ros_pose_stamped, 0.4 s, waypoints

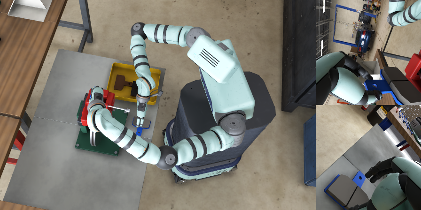R 426 -15 51, 2 3 -100, 45 89 4, 58, tips 13 4 105, 18 75 105, 4 75 105. L 637 -13 391, 34 -46 -82, 39 86 -32, 11, tips 12 -23 105, 12 -56 105, 5 -38 53. Base. Camera 622 639 1628, -17 -41 -90, -97 24 7
right_pose: {position: {x: 0.4258, y: -0.0154, z: 0.0507}, orientation: {x: 0.231, y: 0.973, z: 0.019, w: 0.006}}
right_gripper: {position: 0.0581}
right_thumb: {thumb_x: 0.0129, thumb_y: 0.0040, thumb_z: 0.1047}
right_index: {index_x: 0.0182, index_y: 0.0746, index_z: 0.1052}
right_middle: {middle_x: 0.0038, middle_y: 0.0746, middle_z: 0.1053}
left_pose: {position: {x: 0.6370, y: -0.0125, z: 0.3913}, orientation: {x: 0.157, y: 0.941, z: -0.208, w: 0.217}}
left_gripper: {position: 0.0109}
left_thumb: {thumb_x: 0.0123, thumb_y: -0.0234, thumb_z: 0.1046}
left_index: {index_x: 0.0124, index_y: -0.0560, index_z: 0.1048}
left_middle: {middle_x: 0.0053, middle_y: -0.0376, middle_z: 0.0531}
base: {forward: 0.0000, left: 0.0000, turn_left: 0.000}

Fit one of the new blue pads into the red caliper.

right_pose: {position: {x: 0.4254, y: -0.0133, z: 0.0499}, orientation: {x: 0.231, y: 0.973, z: 0.019, w: 0.006}}
right_gripper: {position: 0.0583}
right_thumb: {thumb_x: 0.0130, thumb_y: 0.0035, thumb_z: 0.1046}
right_index: {index_x: 0.0182, index_y: 0.0748, index_z: 0.1052}
right_middle: {middle_x: 0.0039, middle_y: 0.0748, middle_z: 0.1053}
left_pose: {position: {x: 0.6365, y: -0.0106, z: 0.3918}, orientation: {x: 0.157, y: 0.941, z: -0.209, w: 0.217}}
left_gripper: {position: 0.0000}
left_thumb: {thumb_x: 0.0139, thumb_y: -0.0435, thumb_z: 0.0982}
left_index: {index_x: 0.0156, index_y: -0.0374, index_z: 0.0982}
left_middle: {middle_x: 0.0053, middle_y: -0.0377, middle_z: 0.0530}
base: {forward: 0.0001, left: -0.0002, turn_left: 0.000}
